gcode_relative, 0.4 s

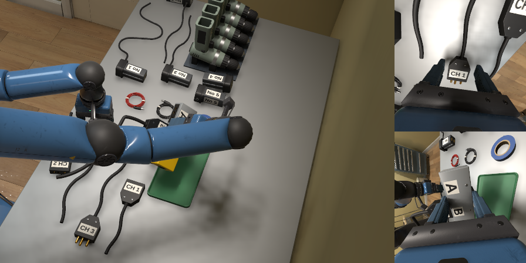R 643 -228 158, -18 73 -67, 63 -44 -64, 56. L 483 -22 36, 0 1 -100, -81 59 0, 70. Camera 146 -894 1273, 38 46 -80, 83 -55 8

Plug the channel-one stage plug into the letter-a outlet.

T1 G91 G1 X0.0 Y0.0 Z0.0 A0.0 B0.0 C0.0 S45.8
T2 G91 G1 X-0.6 Y0.2 Z-18.1 A0.0 B0.0 C-0.4 S70.1
